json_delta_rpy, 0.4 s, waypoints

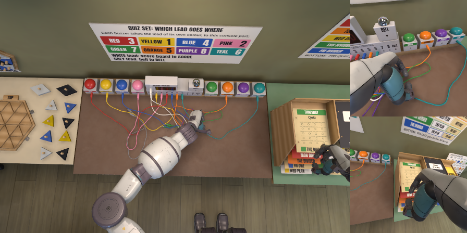R 559 -241 342, -18 24 -96, 84 -47 -27, 10, tips 24 37 133, 26 80 135, 9 54 92. L 766 175 50, -12 -44 -89, -98 -8 17, 11, tips 24 -36 133, 26 -80 135, 9 -55 93. Base. Camera 544 338 1236, 22 0 -98, 2 -100 1

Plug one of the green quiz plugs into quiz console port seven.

{"right": {"position": {"x": 0.7, "y": -0.6, "z": -0.3}, "thumb": {"thumb_x": 0.0, "thumb_y": -0.1, "thumb_z": 0.0}, "index": {"index_x": 0.0, "index_y": -0.2, "index_z": -0.6}, "middle": {"middle_x": 0.0, "middle_y": 0.5, "middle_z": -0.5}}, "left": {"position": {"x": 2.5, "y": -21.0, "z": -41.2}, "rotation": {"roll": 0.0, "pitch": -0.1, "yaw": 0.1}, "thumb": {"thumb_x": -0.2, "thumb_y": 0.8, "thumb_z": 0.0}, "index": {"index_x": -0.1, "index_y": -0.5, "index_z": 0.8}, "middle": {"middle_x": 0.0, "middle_y": 0.0, "middle_z": 0.1}}}
